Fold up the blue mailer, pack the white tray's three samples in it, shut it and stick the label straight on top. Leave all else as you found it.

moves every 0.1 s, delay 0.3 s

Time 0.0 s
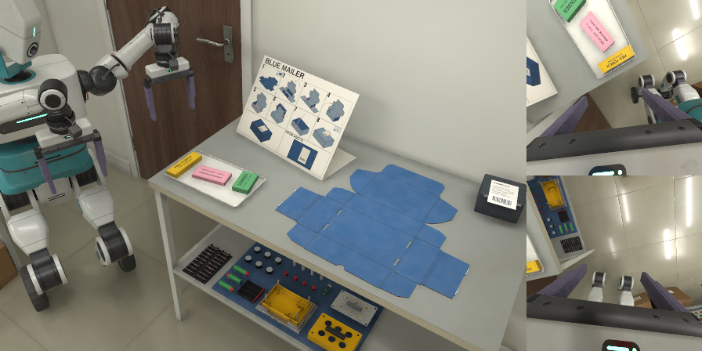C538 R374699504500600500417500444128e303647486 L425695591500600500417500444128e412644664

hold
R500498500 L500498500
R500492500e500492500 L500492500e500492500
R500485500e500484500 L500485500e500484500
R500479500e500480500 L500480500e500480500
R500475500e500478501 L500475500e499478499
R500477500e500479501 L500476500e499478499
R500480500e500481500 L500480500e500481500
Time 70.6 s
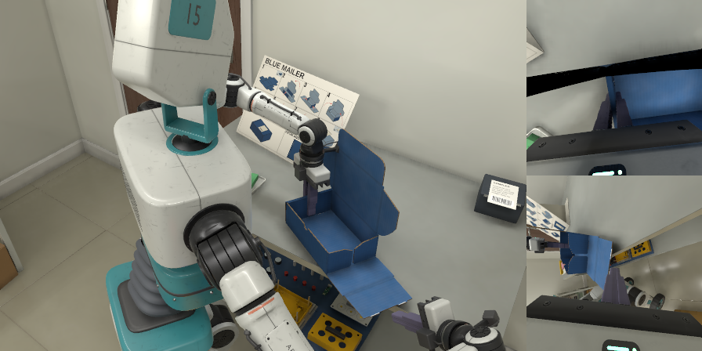C538 R578728416468563571526577442000e530689340 L535732511503600492541491409009e474659564

R488500525 L500501500503500502500
R494494512 L501503499508500503500
R497488507499500499500 L501503498510500504500
R496482509497500498500 L500503498508500504500
R494474514494500497500 L501502499505500502500
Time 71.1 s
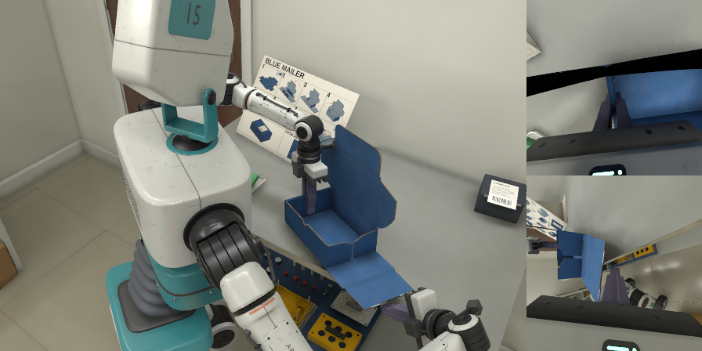C538 R573731426468564570526577441000e529693343 L535732512505599488541487410009e472659565

R491467520491499496500
R489466525486500494500
R487470528482500492500
R485476531481500491500
R485481534480500492518e537484549
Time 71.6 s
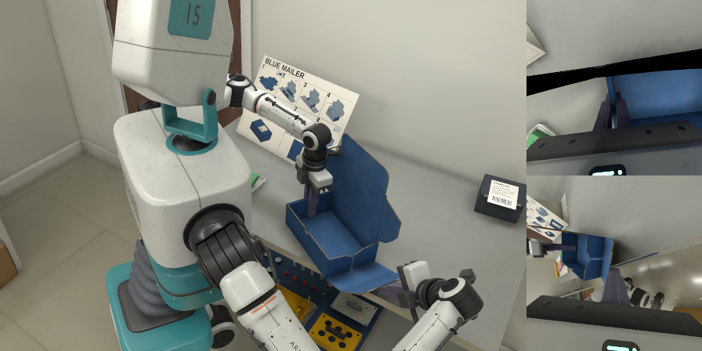C538 R571721432471570565529571436000e534689344 L535733511500600500542500409009e479658560

R485486534481500492500e536476551
R487491531482500491500e530470549
R490496524484500492500e522471544
R492500518486500494520e515475537
R494504513488500495500e510480529
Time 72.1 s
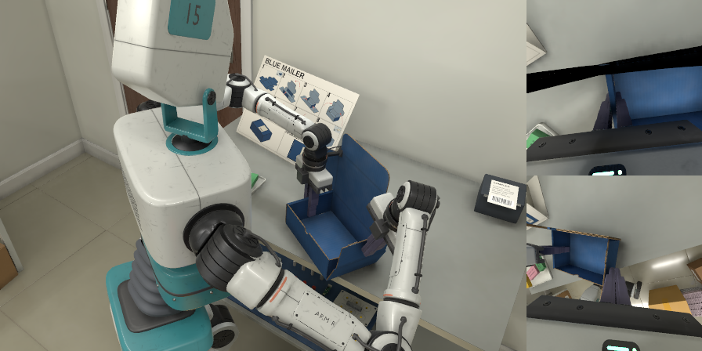C538 R562706450485594532539535415010e553680366 L535733511500600500542500409009e479658561

R495507511491500495516e507482522
R496511508493500497500e504487516
R497514507495499498500e503489510
R498516505498499499500e502491503
R499518502499500500500e501495498
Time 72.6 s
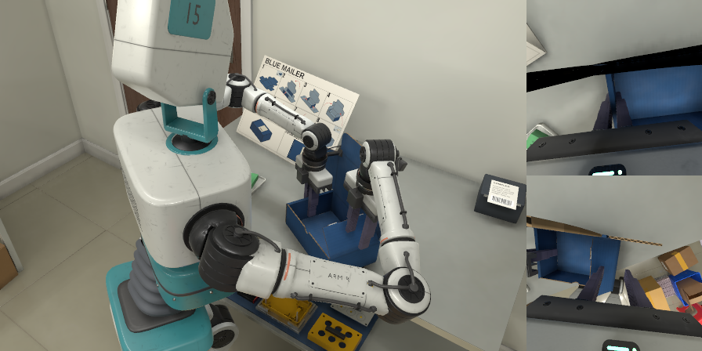C538 R558707459498600505541505409053e561666386 L535733511500600500542500409009e479658561

R500519500e500501497
R500518501
R499517503
R498517504
R499518503
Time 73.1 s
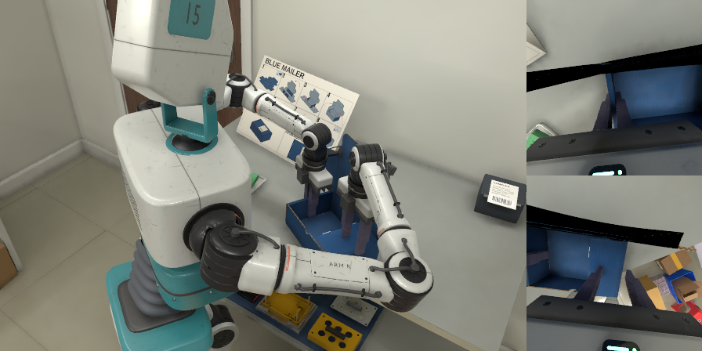C538 R557716462500600500541500409054e562663388 L535733511500600500542500409009e479658561

R500519501
R499520500
R500521500
R500521500
R501518499500500500495
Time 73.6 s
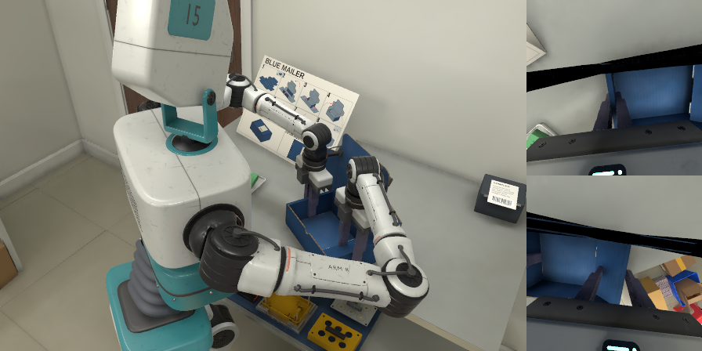C538 R557725463500600500541500409054e561667389 L535733511500600500542500409009e479658561

R502510495499500499500
R504500491498500499500
R505494490497500499500
R505492491496500498500
R505490492495500497495
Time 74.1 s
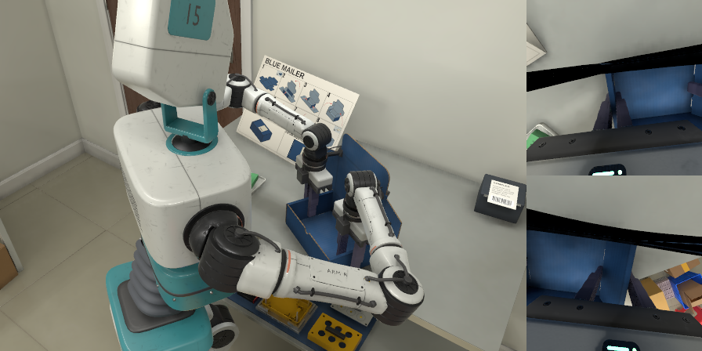C538 R557734463500600500542499409054e560671388 L535733511500600500541500409009e479658561

R503490494494500497500
R502494496496500499495
R502498497498500500500
R502499497499500499495
hold
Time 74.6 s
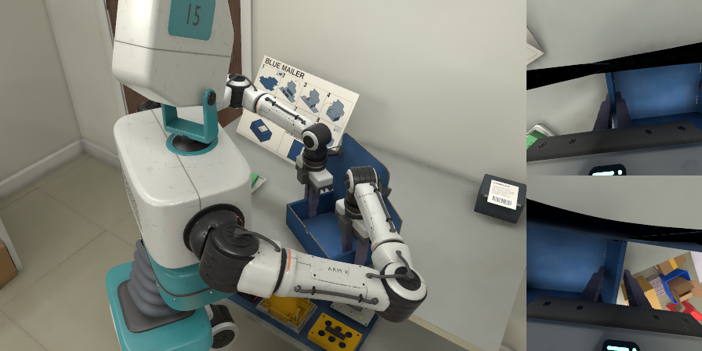C538 R559730458504600492541491409045e561669389 L535733510501600499541499409009e479658561

R502500496498501500495
R502501496
R503505495498500499495
R503509495499500499500
R502509494498500499495
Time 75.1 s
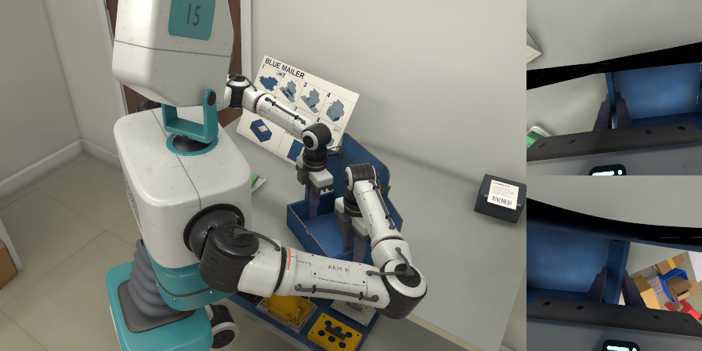C538 R559730459504600492541491409033e561668390 L536733509501600498541497409009e479658561

hold
R502504494496501499495
hold
R503504495496500498495
hold
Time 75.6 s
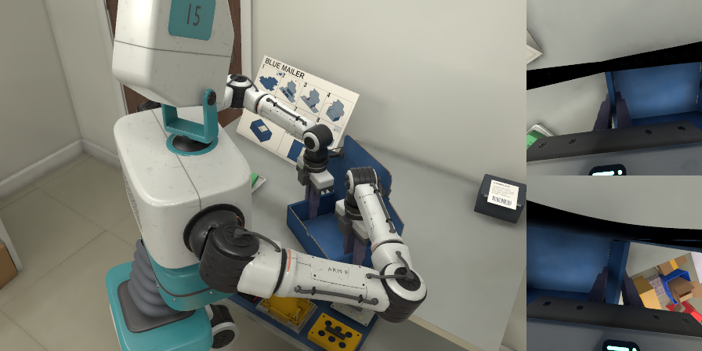C538 R559731459503600493542492410028e560669388 L536733509500600500541500409009e480658560

R502504495496501499495
hold
R502504495496500498495
hold
hold
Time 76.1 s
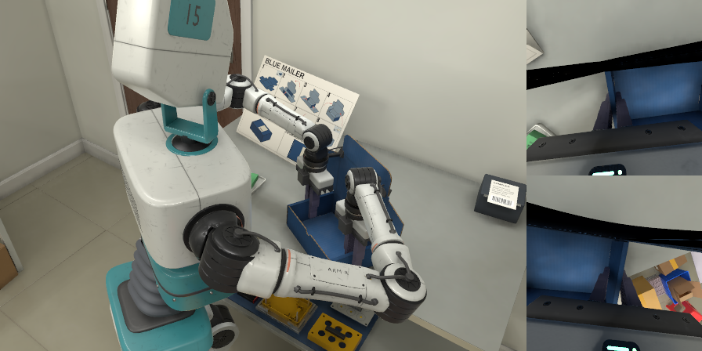C538 R559731458503600494541493409023e560669388 L536733509500600500541499409009e480658560

R502504496496501499495
hold
hold
R501504497497500498495
R501504497497500499495
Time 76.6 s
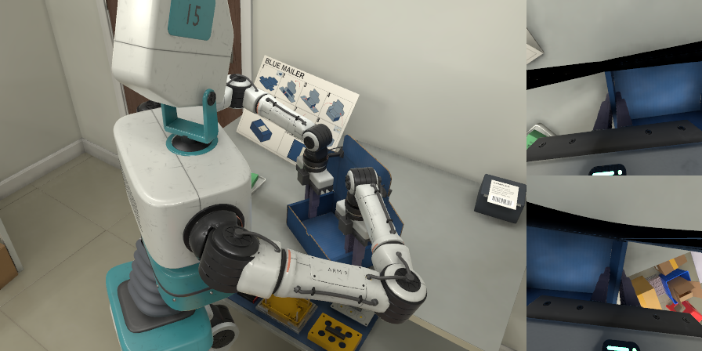C538 R559731458503600493541493409019e560669388 L536733509500600500541500409009e480658560

R501504497497500499495
hold
R501504498497500499496
hold
R500504499497500499496
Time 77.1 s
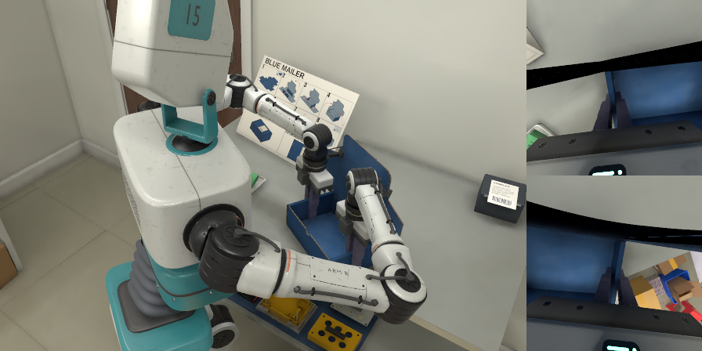C538 R559731458504600493542492409014e560669388 L536733510500600500541500409009e480658560

L498501504
L498501504500500500519
hold
L499500503
R501504497497501499505
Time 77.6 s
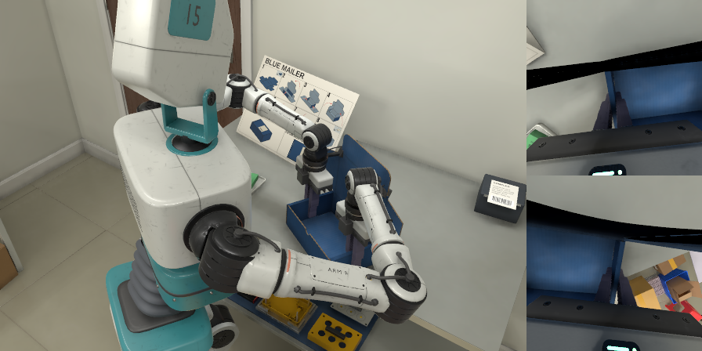C538 R559731458504600493542492409012e560669388 L535733510500600500542500409009e480658560

L500498500
L500496500
R501504497496500499505 L500495500
L501479499
L502455498500500501495
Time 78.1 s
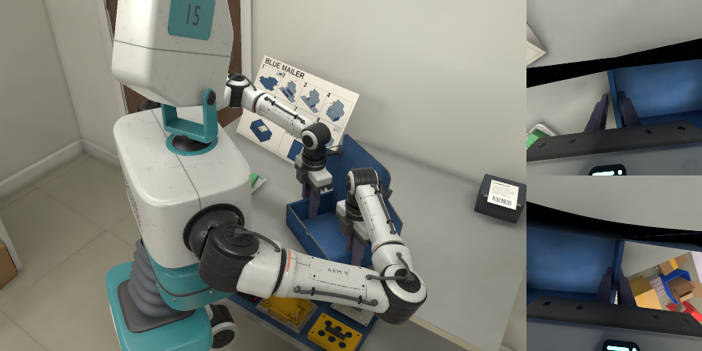C538 R559731458503600494541493409012e560669387 L535732511500600500541500409028e479658561

L502451497500500500500e503475500
L502465496500501499500e502480500
Re501498506 L505482490499507492500
L509494478499514482495
L511498470498518476500
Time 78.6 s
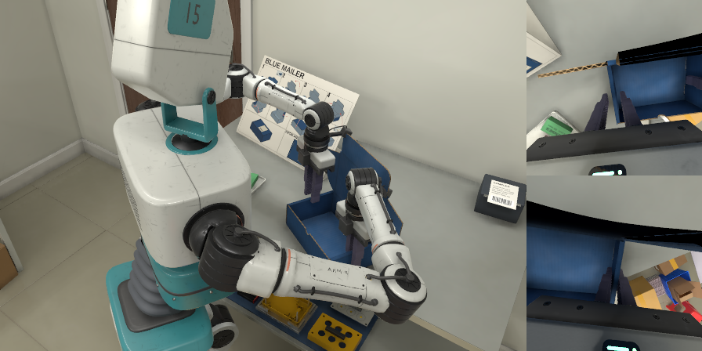C538 R559731458503600494542493409012e560669387 L535715510501600500541499409028e480651561

L511499466498520473495
L512499465498521472500
L511498463497522473495
L510496463497522473500
L509496464497521472497
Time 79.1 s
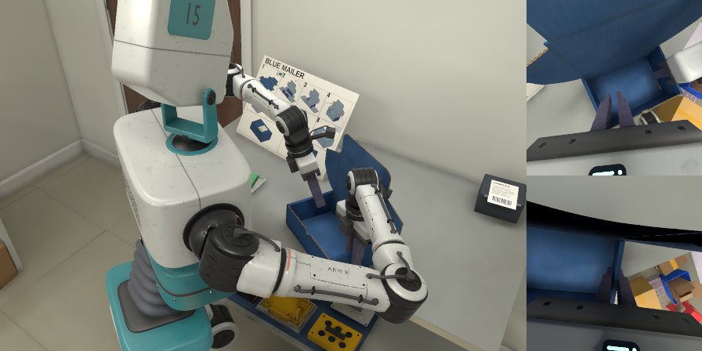C538 R559731458503600494542493409012e561669387 L540711496538592492509487401015e475651564

L508496463497521472500
L507496462498521472497e482531501
L509497460498518475500e494530493
L513501455498514482500
L515508459499508489500
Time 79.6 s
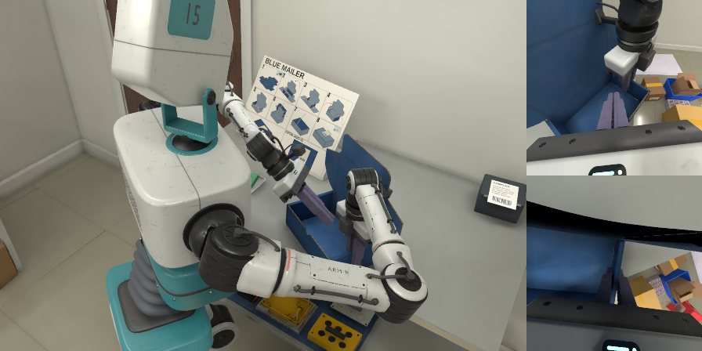C538 R559731458503600494542493409012e561669387 L545709477569565467466489407002e466664567

L513515470500503495500
L508518483
L503518495
R500505497 L500515502
R500507497 L499515505
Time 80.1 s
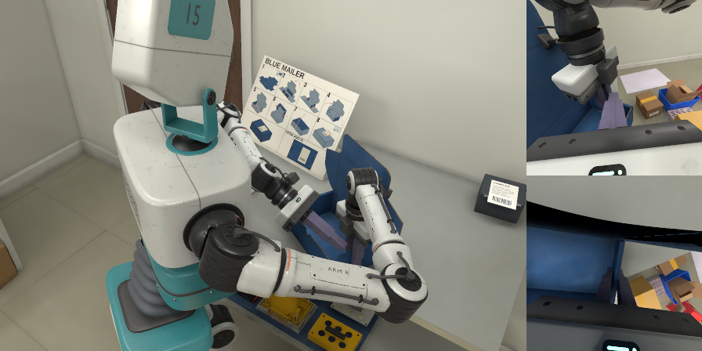C538 R559731458503600494542493409012e561668387 L551712455576542450445500417000e471680558

R500509497 L499518505
R501511497 L499521506
R501513497 L499523506
R501515497 L499526507
R501511497 L499527507
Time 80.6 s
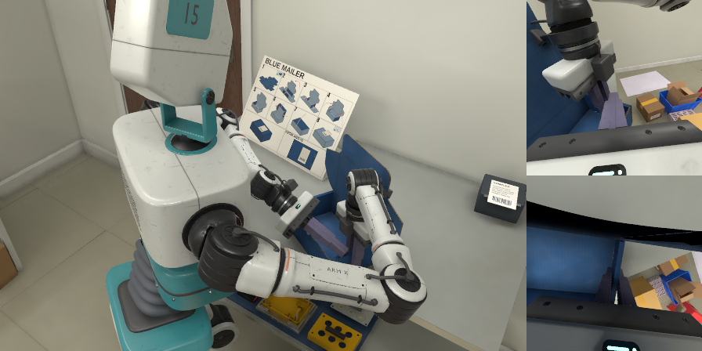C538 R559732458503600494542493409012e560669387 L552714454577538449444501417000e469685557

R500505497
R500502497
hold
hold
L496510514503496511500e508481507
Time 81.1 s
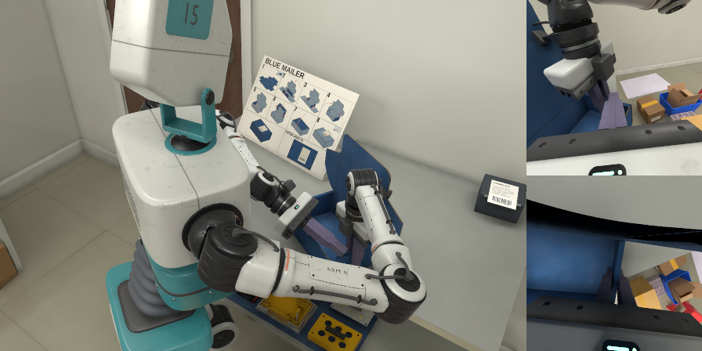C538 R559732458503600494542493409012e560669387 L551714454577536448444501418000e467686557

L492496525503493515526e509466515
L488490539503488519500e504460518
L482491548503483524500e500458518
L485499547503480528500e508460509
R501503497496500499514 L491502540503479529500e518465501
R501503497 L494502536503478529500e523470495
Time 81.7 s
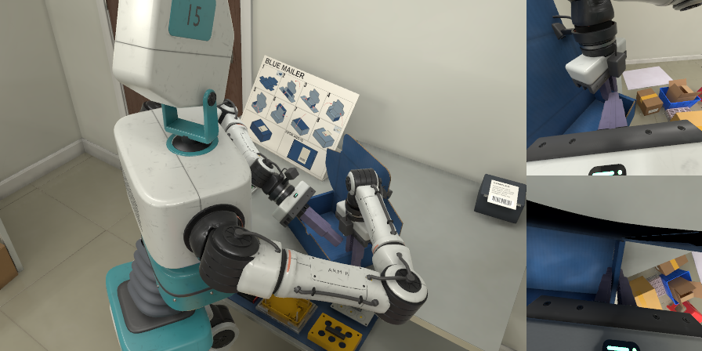C538 R559732458503600494541493409012e561669387 L548712464575550456453494412000e468676562

R501501497 L493502534503478529500e523474492
L492501534503478529500e521477491
R500499500 L491500534502478529500e519481489
R500496500 L490498533502479529500e517484490
R500491500501500500500 L489498532502480528500e515488490
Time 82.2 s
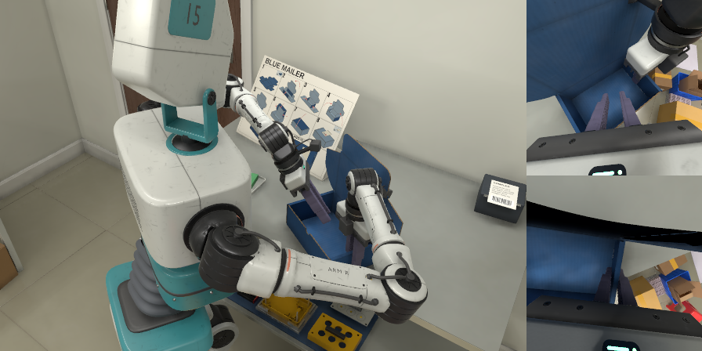C538 R559732458503600494541493409013e561669387 L543712484554582482492484402026e475659563

R499471501505500502500 L487502538502484521500e502493499
R499453502507499503500 L485508542502490513500
R502463497505499503500 L488510532501495506500
R506484491503500502500 L494509517
R505502492 L498509506
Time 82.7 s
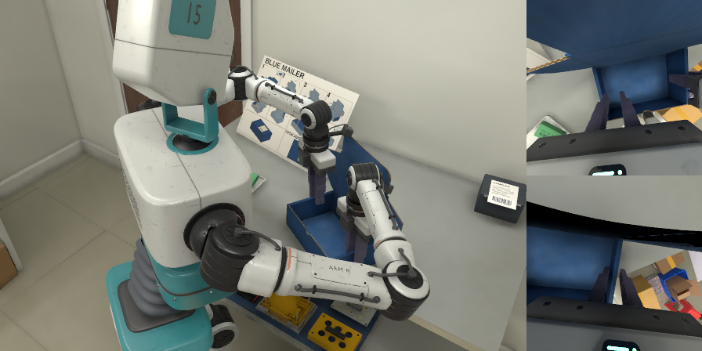C538 R559725457503600494541494409026e561666387 L537712504505600499538497408026e482651560

R501510497 L500509501
R500512500 L500510500
R500512500 L500512500
R501516499e499502498 L500516501500500501500
R501520499e499503499 L499520501
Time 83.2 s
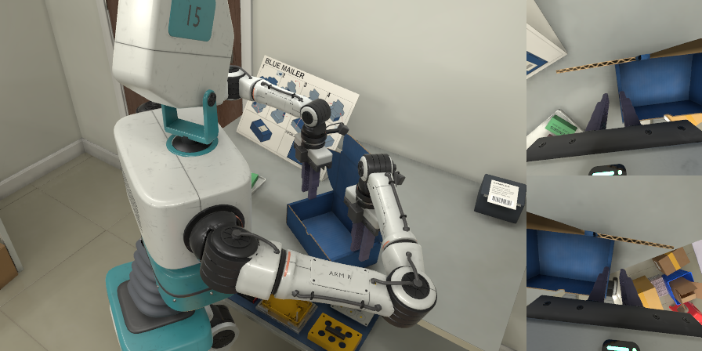C538 R561717455500600500542500409026e562664381 L534717514500600500542500409026e477653563

R501520499e498508500 L499521501
Re498510501
hold
hold
L499522501
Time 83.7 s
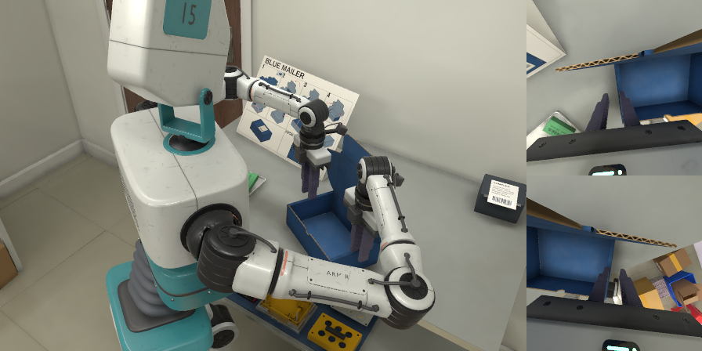C538 R561717455501600502542502409025e561663380 L534717513502600498542498409026e476653563

R501520499 L499524501
hold
hold
hold
hold
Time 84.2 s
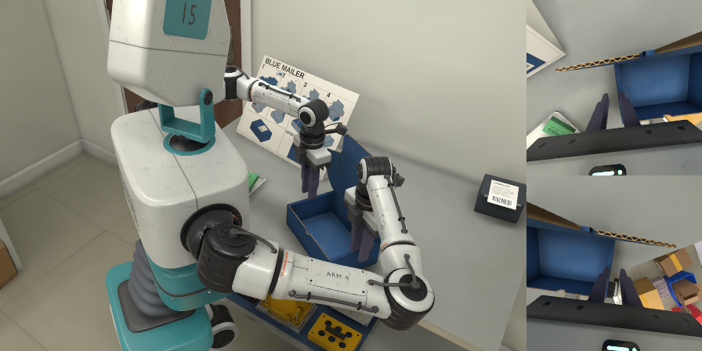C538 R561717455500600502542502409025e561664380 L534717513502600498542497409025e476654563

hold
R502502498499497500511 L495507504502502502540
R505484496501493500500 L488493508502505502540
R510468491507484500500 L468489518502512502540
R511461487514476500500 L452489526502518499540
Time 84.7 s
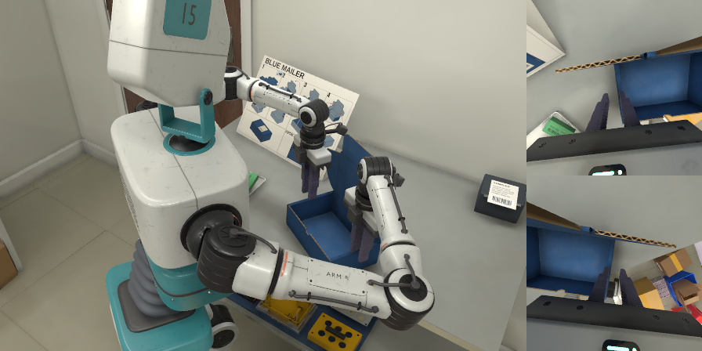C538 R561717455500600502543502410026e561664380 L534717514502600498542497409026e476654563

R514464485517472500500 L444495531501522499540
R516467485517470500500 L442498533500523501535
R514468487517470500500 L441498534500523501500
R513471490516471499500 L441498533500524501500
R513477496515472497500 L441500533500523501500
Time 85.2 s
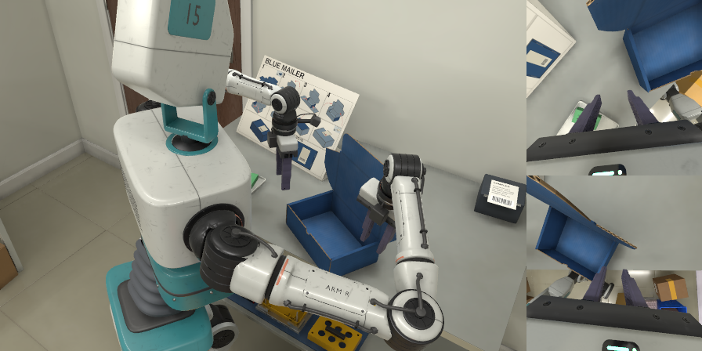C538 R567700449495597523574519435036e559659366 L512713526501600500514499401066e456652572

R513484502515474494500 L443501532500522501500
R512490508515476492500e498501496 L448505529501518501500
R512493512515477491500e500503501 L455509526501513501500
R512495513515478490500 L462515522500508501500
R511496514514478490500 L468519518e464496479
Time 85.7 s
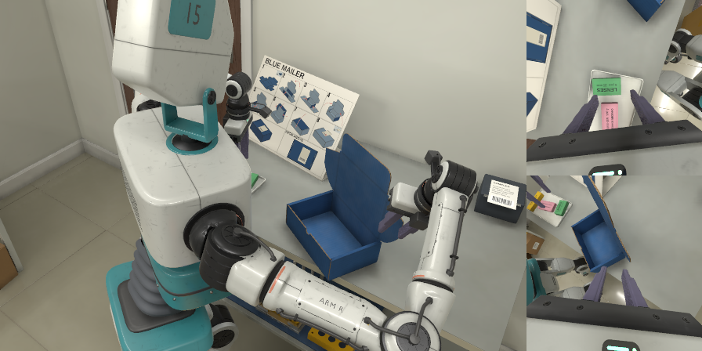C538 R573687446482589543595526484036e555659356 L483713543501600499475499403076e413648572

R510495513513480491500 L473520515
R508496511512483492500 L478518513
R506498507509488494500 L484513509
R503499504505494496500 L492507505
R501499502502498498500 L497503502
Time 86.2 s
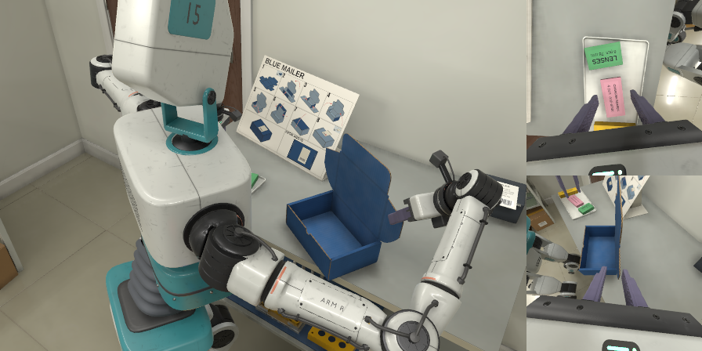C538 R580683454475577558594505534036e556661359 L462722555500600499462499408076e388644560

hold
hold
hold
R496513509 L499514501500501500496
R492524519500499500500 L499526501
R490528524 L499525501
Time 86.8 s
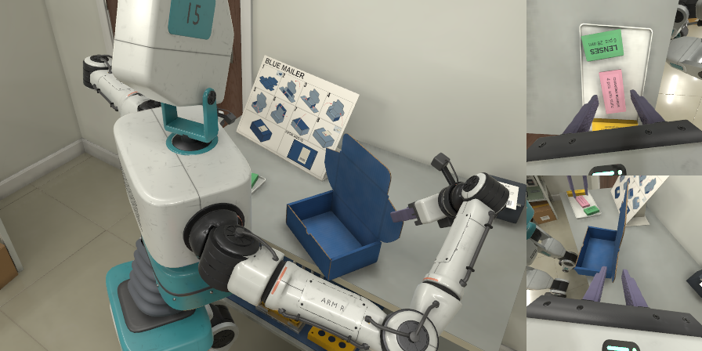C538 R581683455473574561591498542036e556663360 L458724557500600499462499407076e384643557

R491528523 L500518501
R490528522 L500509500
R490527523 L500503500
R490527523
R491525521
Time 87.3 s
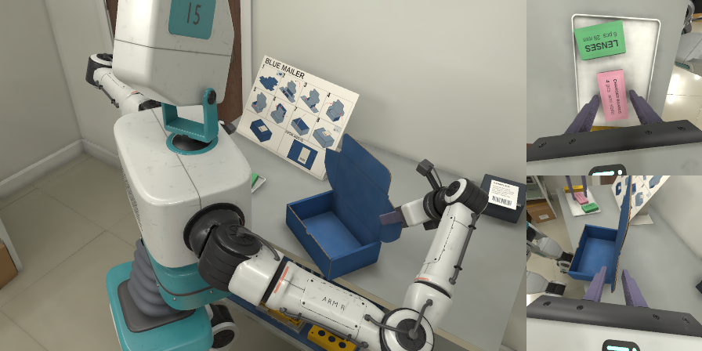C538 R577694465472574561590498543036e557669365 L458734557500600499461499408072e387643559

R495515513
hold
hold
R500500499500499500464 L500500500500500500460
L500500500500500500460
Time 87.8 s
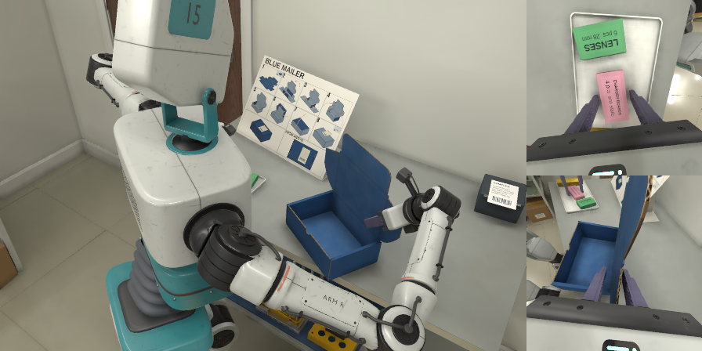C538 R573707476472574561590499543036e556675371 L458735557500600499461499408072e387643559

L500500500500500500460
L500500500500500500460
L500500500500500500490
L500500500500500500490
L500500500500500500490
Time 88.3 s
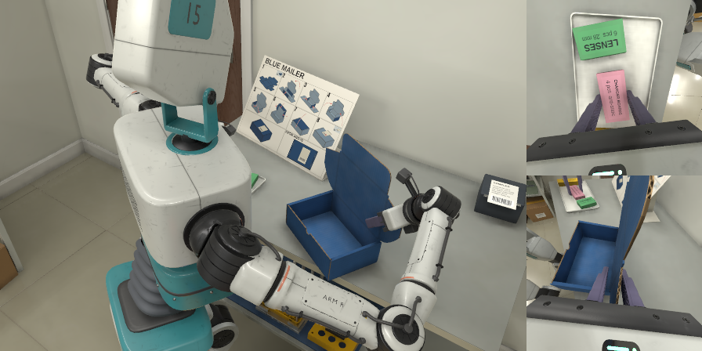C538 R573707475472574561590498544028e556675371 L458735557500600499461499408058e387643559

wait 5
L501484499
L504468498500499500500
L514460492500497500500
L527458485500494500500
L540465478500489501500
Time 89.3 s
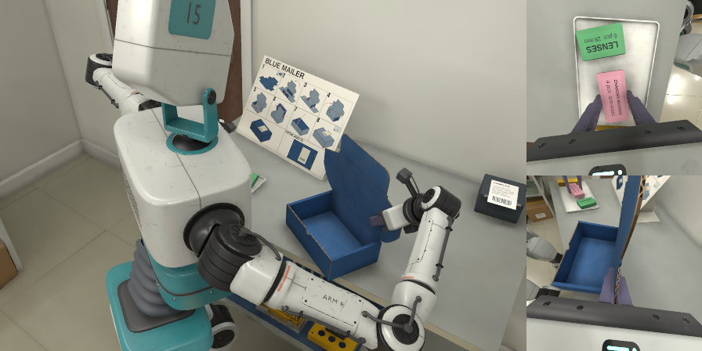C538 R573707476472574561590499544002e556675371 L458730557500600499462500408057e386643558

L549476473500485501500
L555487469500482500500
L558495467499480499500
L559499467499479499500e582507513
L559500467500478500500e580502505
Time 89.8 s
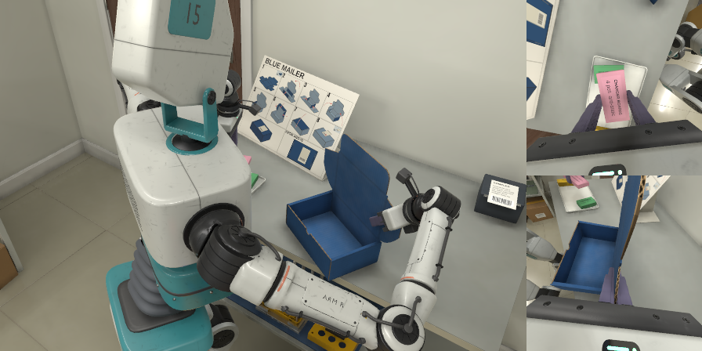C538 R573707476472574561590499544002e556675371 L478712546499600500480500402057e403646569

Re501497498 L559500467500478499500
L559500466500479499500
R500500500 L557500466500480499500
L553500465500482499500
L545501461500488498500
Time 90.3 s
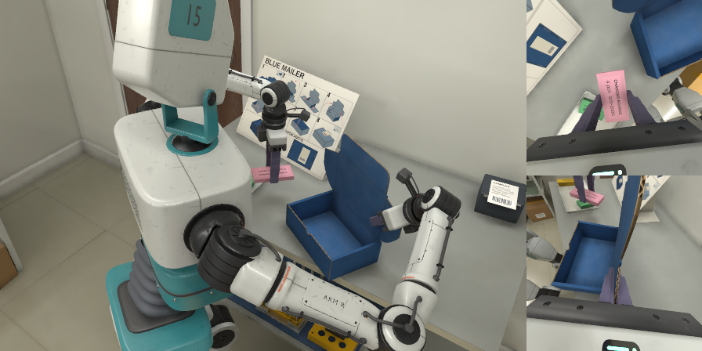C538 R573707476472574561590498544002e556675371 L510712528499600500521500402057e448650574

L538502458500494498500
L533502457
L530503456
L529503455
L528502456e532498463
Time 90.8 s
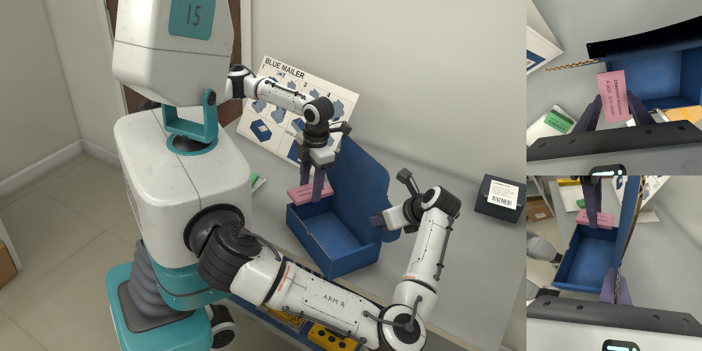C538 R573707476472574561590498544002e556674370 L534712508499600500543501410057e481651560

L526502459e527497464
L523502465e520499469
L516502476e512500479
L509501487
L504500495
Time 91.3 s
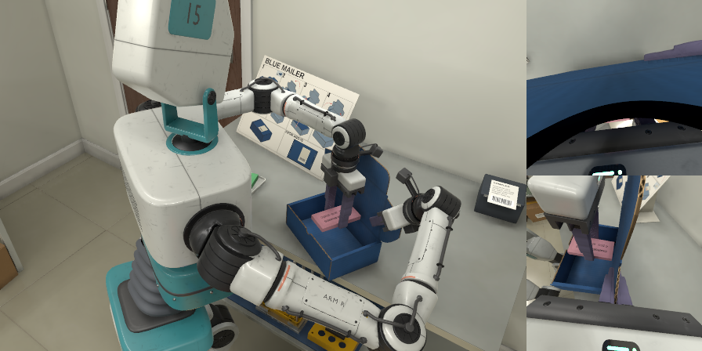C538 R573707476472574561590498544002e556674370 L550713482499600500543501410057e500651540

hold
hold
L500509502
L499520502
L499533501
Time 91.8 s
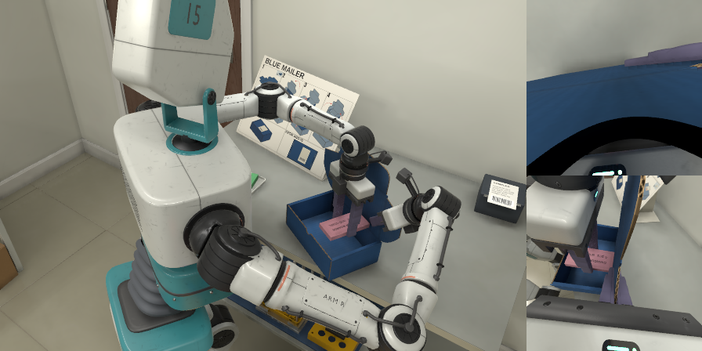C538 R573707476472574561590498544002e556674370 L554713477500600500543500410057e504651533

L500542500
L500539500
L500528500
L500515500
L500507500500500500513
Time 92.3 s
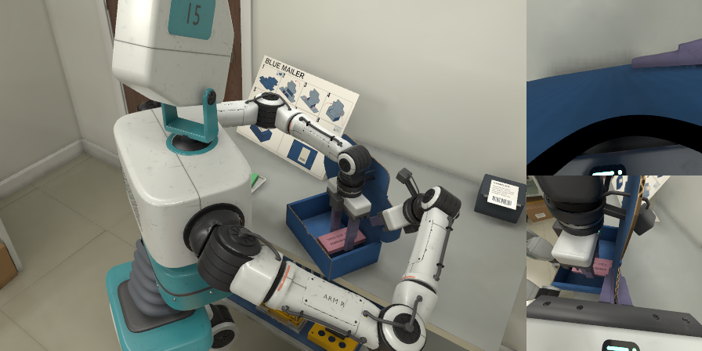C538 R573707476472574561590499544002e556674370 L553729477499600500543500410057e503658533

hold
hold
hold
hold
hold
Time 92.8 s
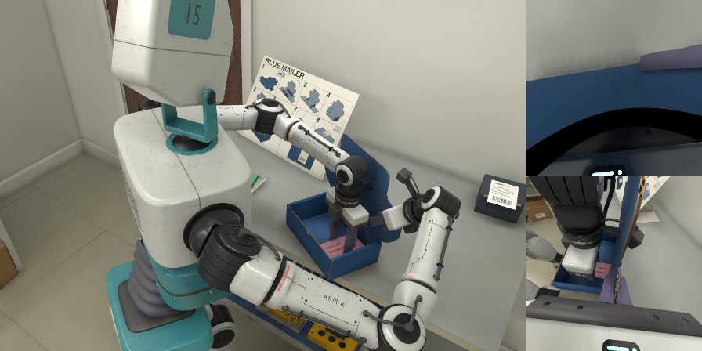C538 R573707476472574561590498544002e556674370 L554735477500600500543500410057e503663532

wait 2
L500471500e502482503
L498444502e503469505
R500500500 L488444510e495472516
L476458520500499501500e486479527
L463473532500497501500
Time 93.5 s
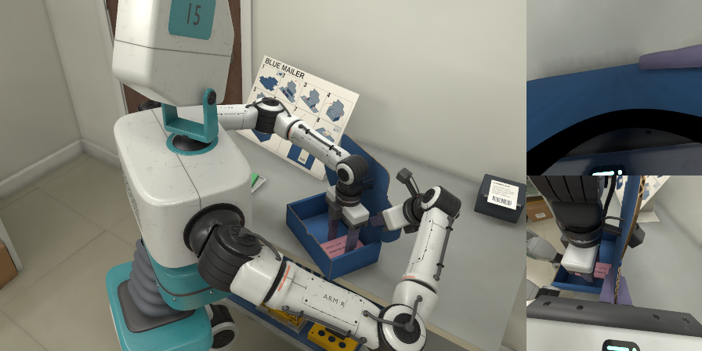C538 R573707476472574561590499544002e556674370 L554731477500600500543500410070e503660533

L454485541500493501500
L452495547500486501500
L453500549500480501500
L453503550500477501500
L453504551500476501500e438499536
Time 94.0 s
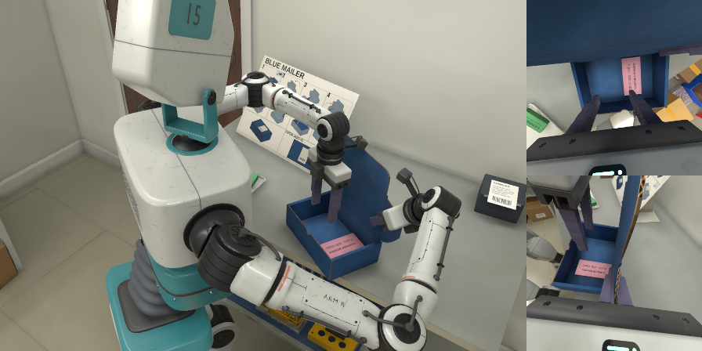C538 R573707476472574561590499544002e556674371 L538710490500600500548500412070e492650550

L454504551500476502500
L454504550500476502500
L456507547500479501500
L460511544501483501500
L465516539501488501500
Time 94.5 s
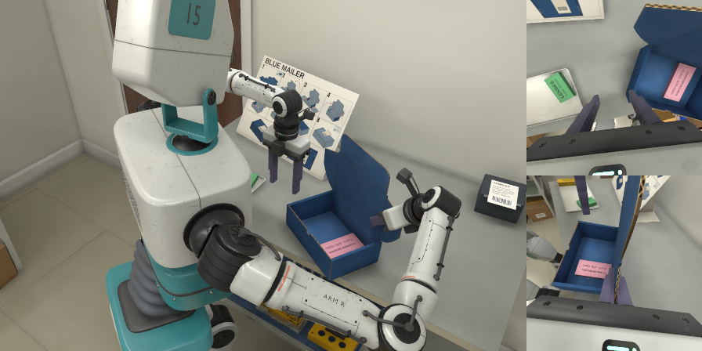C538 R573707476472574561590499544002e556674371 L513711518501600499579499439070e460651571

L470520533500493501500
L475521527
L480520522
L486514515
L492508509
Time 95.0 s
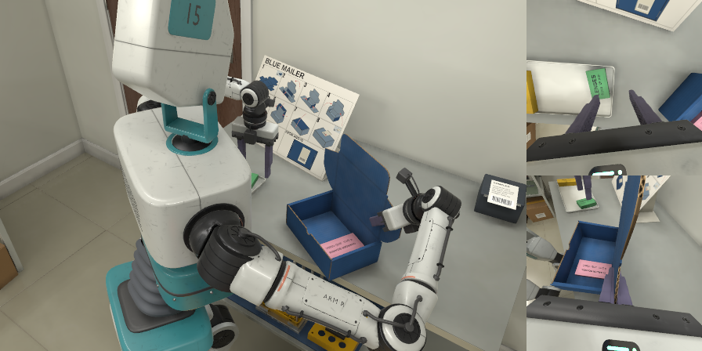C538 R573707476472574561590499544002e556674371 L493718540500600499593499464070e425651575

hold
L499501501
hold
hold
L501512499
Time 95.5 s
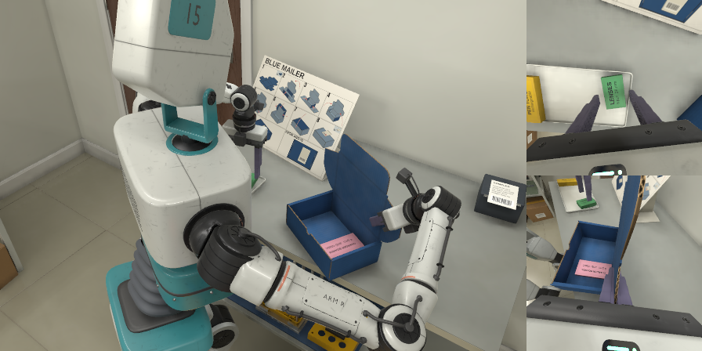C538 R573707476472574561590499544002e556674371 L486725548500600499593500464070e416651573

L501524499
L500522499
L500513499
hold
L500501500
L500500500501500500460
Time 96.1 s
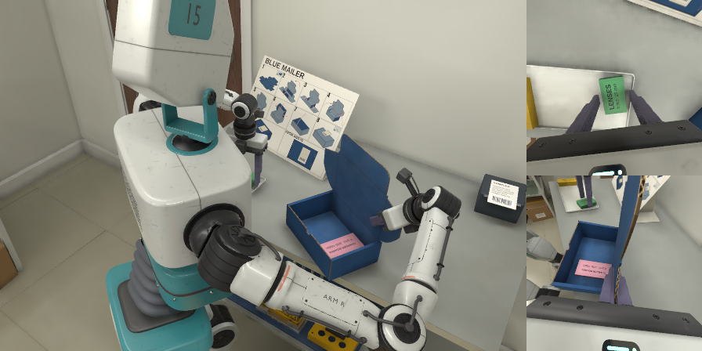C538 R573707476472574561590499544002e556674371 L486732547499600499593500464070e417652573

L500500500500500500460
L500500500500500500460
L500500500500500500460
L500500500500500500490
L500500500500500500490
